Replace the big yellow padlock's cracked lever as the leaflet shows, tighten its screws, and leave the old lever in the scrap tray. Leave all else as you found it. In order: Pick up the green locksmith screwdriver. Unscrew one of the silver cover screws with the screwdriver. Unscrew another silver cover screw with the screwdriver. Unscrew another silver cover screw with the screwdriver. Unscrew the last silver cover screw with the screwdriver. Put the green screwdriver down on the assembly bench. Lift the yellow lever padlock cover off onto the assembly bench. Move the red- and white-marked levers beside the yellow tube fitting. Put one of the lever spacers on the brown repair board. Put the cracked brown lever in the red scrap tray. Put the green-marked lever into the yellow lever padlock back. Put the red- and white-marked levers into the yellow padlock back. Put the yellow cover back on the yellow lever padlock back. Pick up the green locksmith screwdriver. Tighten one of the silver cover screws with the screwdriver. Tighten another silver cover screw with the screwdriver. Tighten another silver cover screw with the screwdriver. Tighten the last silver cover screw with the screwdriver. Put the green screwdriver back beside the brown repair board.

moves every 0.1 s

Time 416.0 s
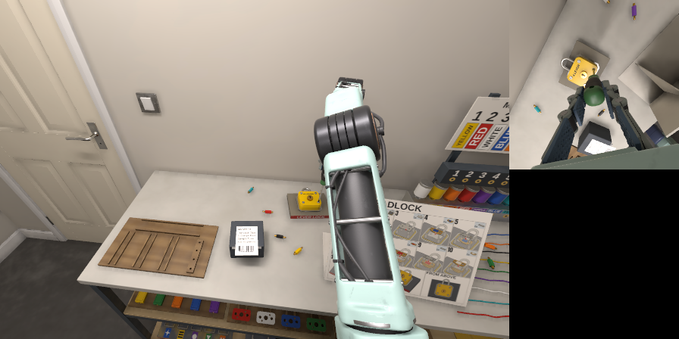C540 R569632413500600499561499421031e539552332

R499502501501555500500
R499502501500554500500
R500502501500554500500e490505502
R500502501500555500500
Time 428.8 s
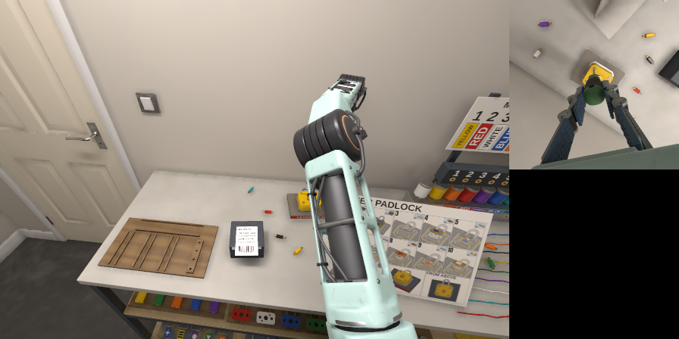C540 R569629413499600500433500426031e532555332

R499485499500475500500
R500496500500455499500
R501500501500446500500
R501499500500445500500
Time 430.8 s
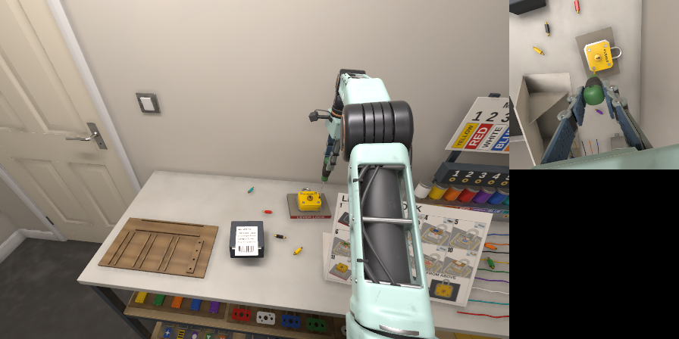C540 R569626413500600500488500599031e547547328

R500500501500444500500
R500500500501449500500
R500500499501468500500
hold
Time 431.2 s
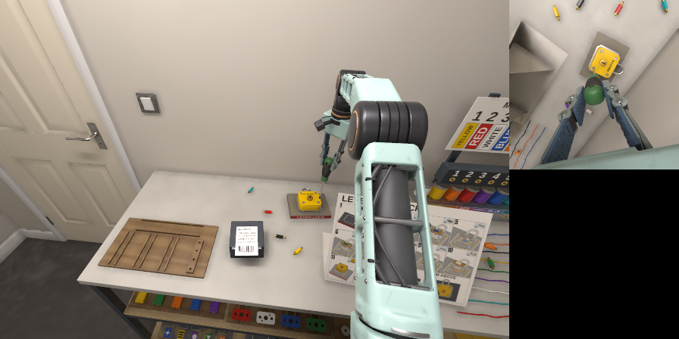C540 R569626413500600501434500575031e550546327

hold
R500500500500500500500
hold
R500501500500499500500
R500508500500492500500e497503502
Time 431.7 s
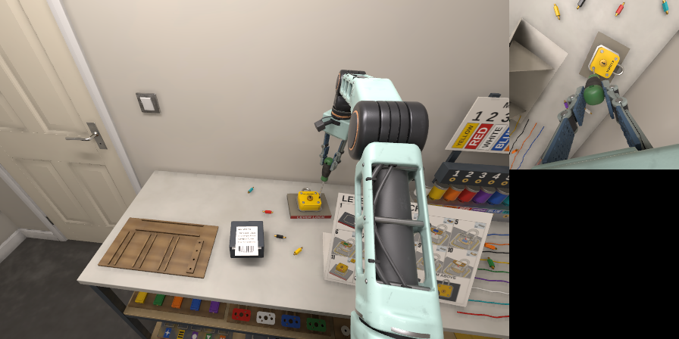C540 R569627413500600501432499574031e550546327

R500515499500486500500
R500515499500490500500
R500510500500500500500
R500505500500522500500
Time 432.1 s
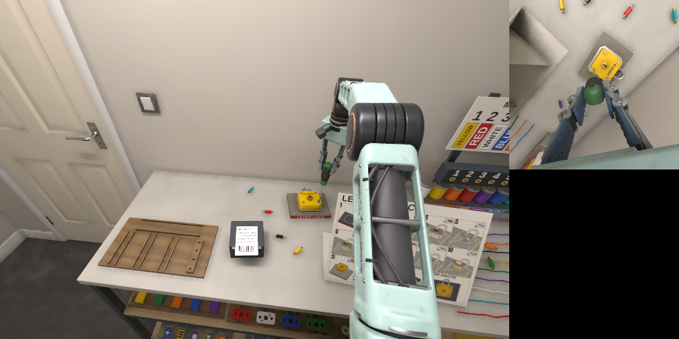C540 R569632413500600501428500570031e550547328

R500502500500542500500
R500502500499551500500
R500502500499553500500
R500502500499554500500
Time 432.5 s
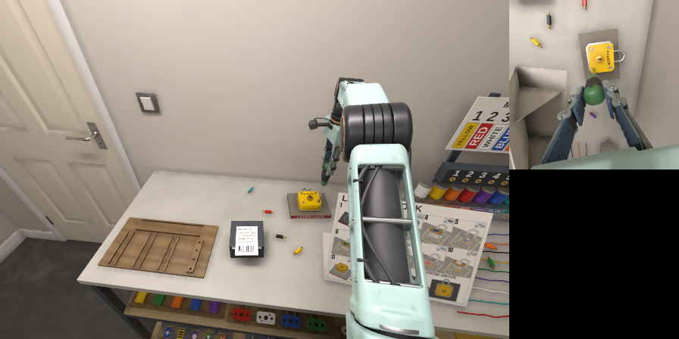C540 R569632413500600500496500600031e547547328

R499502500500554500500
R499502500500553500500
R499502500499553500500
R500502500499554501500e490505504
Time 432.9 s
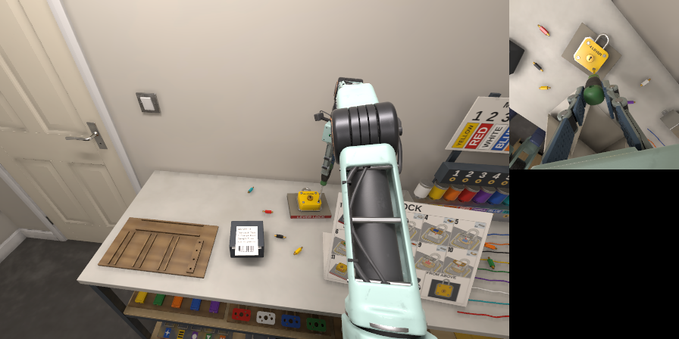C540 R569632413500600500568500573031e544548329

R500502500500553500500
R499502500500554500500
R499502501499553500500
R500502501499554500500
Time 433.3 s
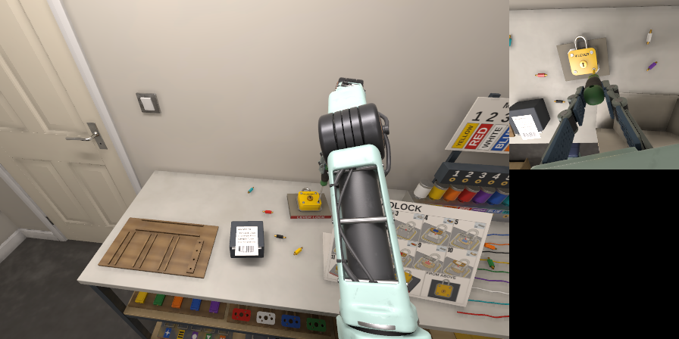C540 R569632413500600499600500502031e540550330

R500502500500554500500
R500502500500554500500
R500502500500554500500
R500502501500554500500e489507504
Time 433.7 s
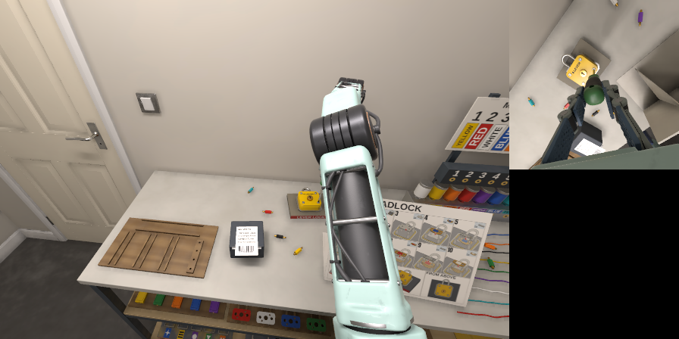C540 R569632412499600500571500429031e538551331

R500502500500554500500
R499502501500554500500
R500502501499553500500
R500502501499553500500
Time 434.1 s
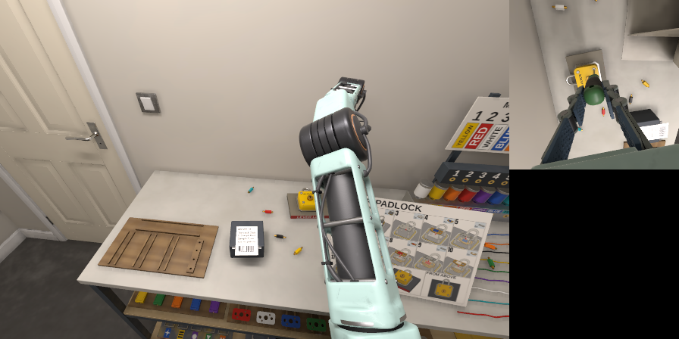C540 R569632413499600500498500400031e535554332

R500502500500554500500
R499502500500553499500
R500502500500552500500
R500502501499553500500
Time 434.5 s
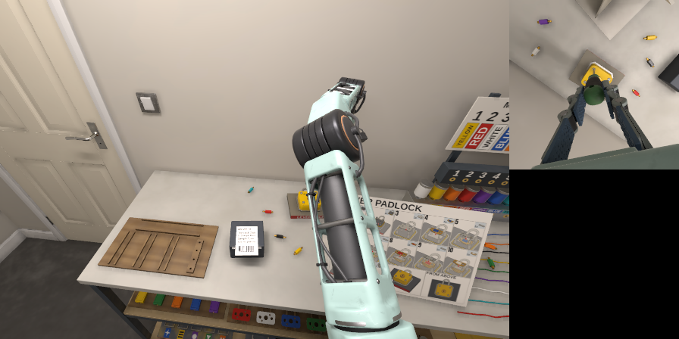C540 R569632412499600500427500432031e532555333

R500501501500550500500e492507503
R500500500
R500497500500503499500
R500488500500495499500
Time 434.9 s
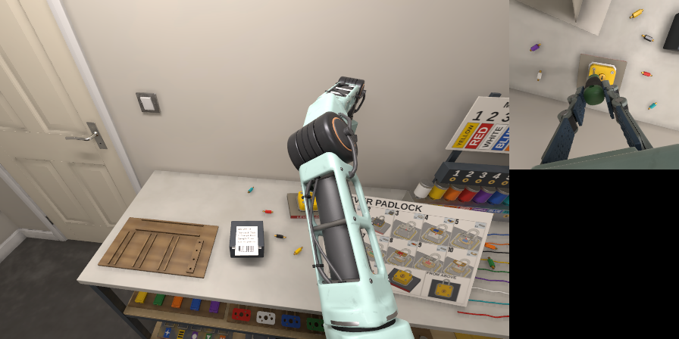C540 R569631412500600500410500457031e530556333

R500481500500493500500
R500485500500477500500
R500495500500460500500
R500500500500452500500
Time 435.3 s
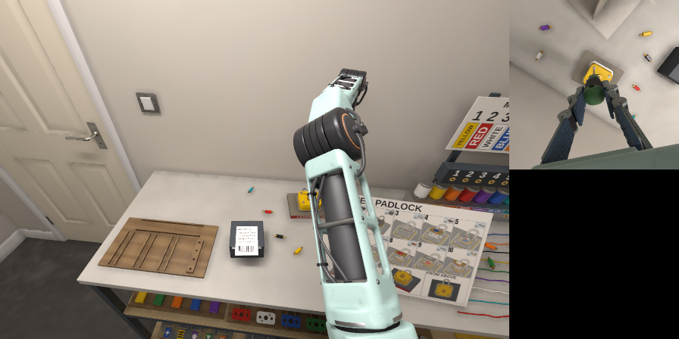C540 R569626412500600500436500423031e532554332

R500500500500450500500
R500499500500450500500
R500499500501450500500e503496499
R500500500501451500500
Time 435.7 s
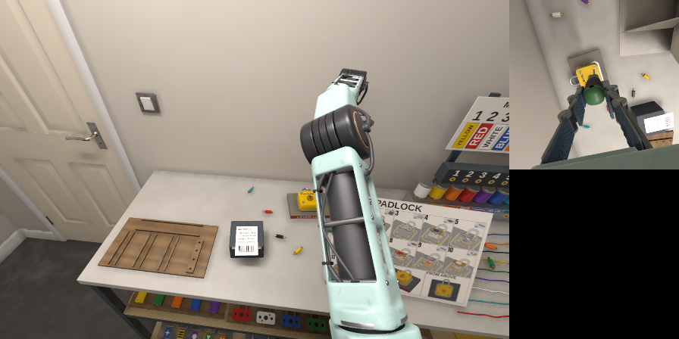C540 R569626413500600500506500400031e535552331

R499500500500450500500
R500500500500450500500
R500500500500450500500
R500499499500451500500
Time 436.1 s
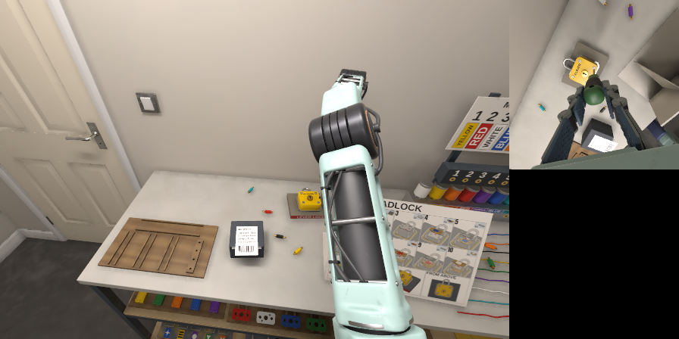C540 R568627413500600500573500432031e537551331

R500499500500450500500
R500500500500450500500e504499499
R500500500501450500500
R500500500501451500500
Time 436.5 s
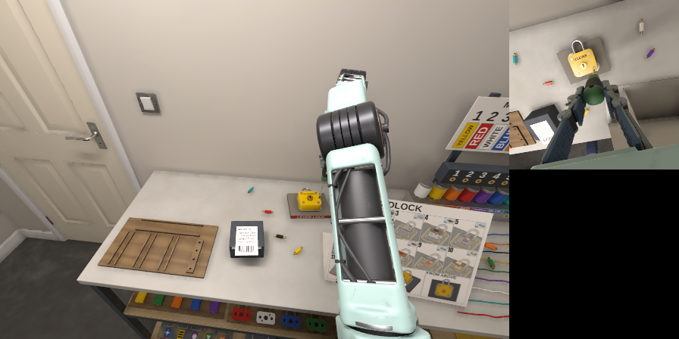C540 R569626413500600500600500501031e540549330

R500499499500454500500
R500500500500472500500
R499500500500490500500
R500500500
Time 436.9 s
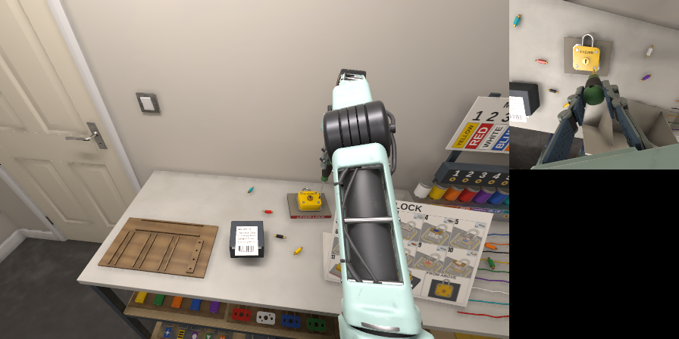C540 R569626413500600500594500535031e541549329

hold
R501501500500499500500
R501508500500492500500
R502515500500486500500
R501515501500490500500
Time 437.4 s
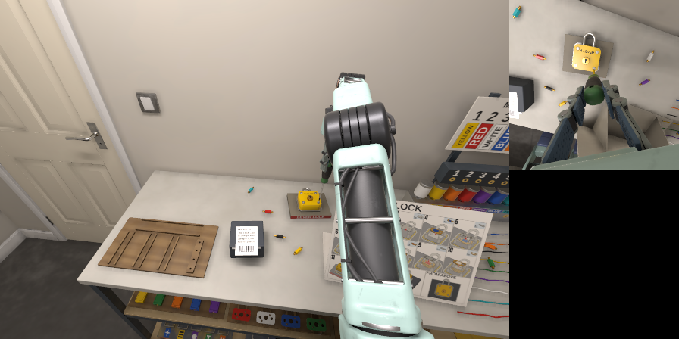C540 R569630413500600499589500545031e542550330

R500509501501500500500
R499504500501522499500
R500502500500543499500
R500502501500552500500e490505503
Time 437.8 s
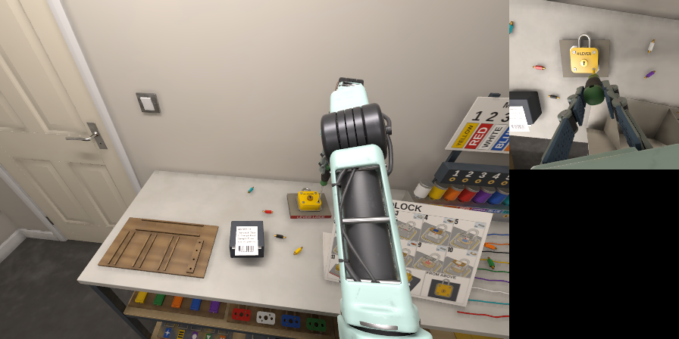C540 R569632413500600500599500517031e541550331

R501502501500553500500
R500502501500554499500
R500502501500550499500
R500502500500531499500
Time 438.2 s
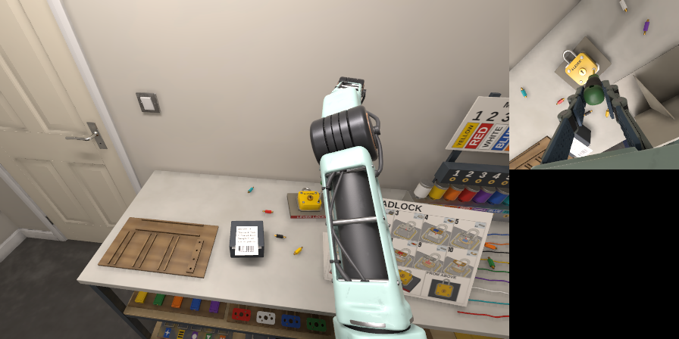C540 R569632413499600499582500443031e538552332

R501502500501512499500
hold
R501502501500500500500
hold
